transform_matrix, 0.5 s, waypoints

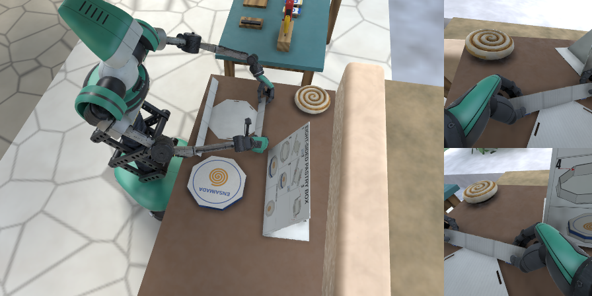R 662 14 32, -19 66 -73, 98 8 -19, 15, tips 15 31 124, 23 62 125, 6 60 126, -10 40 66, -21 39 60. L 644 247 29, -8 -68 -73, -98 -8 19, 16, tips 15 -31 124, 23 -63 125, 6 -62 125, -10 -40 66, -22 -39 60. Base. Camera 764 -890 1405, -16 50 -85, 97 24 -5
right matrix: 0.063 0.979 -0.195 0.662 0.751 0.082 0.655 0.014 0.657 -0.188 -0.730 0.032; gripper: 0.015; thumb: 0.015 0.031 0.124; index: 0.023 0.062 0.125; middle: 0.006 0.060 0.126; ring: -0.010 0.040 0.066; little: -0.021 0.039 0.060
left matrix: 0.192 -0.978 -0.083 0.644 -0.726 -0.084 -0.682 0.247 0.660 0.191 -0.726 0.029; gripper: 0.016; thumb: 0.015 -0.031 0.124; index: 0.023 -0.063 0.125; middle: 0.006 -0.062 0.125; ring: -0.010 -0.040 0.066; little: -0.022 -0.039 0.060
base: 0.000 0.000 0.000

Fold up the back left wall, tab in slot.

right matrix: 0.070 0.979 -0.189 0.663 0.750 0.073 0.657 0.013 0.657 -0.188 -0.730 0.037; gripper: 0.000; thumb: 0.015 0.037 0.124; index: 0.023 0.053 0.126; middle: 0.006 0.052 0.124
left matrix: 0.192 -0.978 -0.083 0.644 -0.726 -0.085 -0.682 0.247 0.660 0.191 -0.726 0.034; gripper: 0.001; thumb: 0.015 -0.038 0.124; index: 0.023 -0.054 0.125; middle: 0.006 -0.052 0.125; ring: -0.011 -0.040 0.066; little: -0.021 -0.039 0.060
